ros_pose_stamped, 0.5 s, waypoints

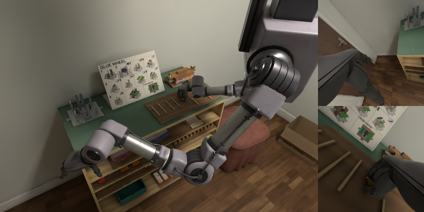R 354 -384 23, 0 0 -100, 74 -67 0, 32, tips 15 23 124, 23 70 125, 5 70 125, -13 70 122, -33 71 109. L 593 425 257, 0 0 -100, -100 0 0, 96, tips 15 12 123, 26 -105 124, 5 -106 125, -16 -106 122, -40 -102 103. Base. Camera 216 777 954, 19 -73 -65, -96 -26 1
right_pose: {position: {x: 0.3543, y: -0.3836, z: 0.0227}, orientation: {x: 0.915, y: 0.404, z: 0.001, w: 0.000}}
right_gripper: {position: 0.0320}
right_thumb: {thumb_x: 0.0153, thumb_y: 0.0233, thumb_z: 0.1245}
right_index: {index_x: 0.0226, index_y: 0.0703, index_z: 0.1252}
right_middle: {middle_x: 0.0050, middle_y: 0.0705, middle_z: 0.1250}
right_ring: {ring_x: -0.0129, ring_y: 0.0704, ring_z: 0.1218}
right_little: {little_x: -0.0332, little_y: 0.0713, little_z: 0.1091}
left_pose: {position: {x: 0.5926, y: 0.4247, z: 0.2569}, orientation: {x: -0.707, y: 0.707, z: 0.000, w: 0.000}}
left_gripper: {position: 0.0960}
left_thumb: {thumb_x: 0.0150, thumb_y: 0.0120, thumb_z: 0.1231}
left_index: {index_x: 0.0259, index_y: -0.1054, index_z: 0.1244}
left_middle: {middle_x: 0.0050, middle_y: -0.1062, middle_z: 0.1253}
left_ring: {ring_x: -0.0161, ring_y: -0.1063, ring_z: 0.1217}
left_little: {little_x: -0.0397, little_y: -0.1020, little_z: 0.1032}
base: {forward: 0.0000, left: 0.0000, turn_left: 0.000}

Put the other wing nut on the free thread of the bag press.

right_pose: {position: {x: 0.3542, y: -0.3838, z: 0.0207}, orientation: {x: 0.915, y: 0.404, z: 0.001, w: 0.000}}
right_gripper: {position: 0.0120}
right_thumb: {thumb_x: 0.0153, thumb_y: 0.0300, thumb_z: 0.1242}
right_index: {index_x: 0.0224, index_y: 0.0649, index_z: 0.1252}
right_middle: {middle_x: 0.0050, middle_y: 0.0640, middle_z: 0.1250}
right_ring: {ring_x: -0.0127, ring_y: 0.0636, ring_z: 0.1218}
right_little: {little_x: -0.0322, little_y: 0.0663, little_z: 0.1091}
left_pose: {position: {x: 0.5924, y: 0.4245, z: 0.2567}, orientation: {x: -0.707, y: 0.707, z: 0.000, w: 0.000}}
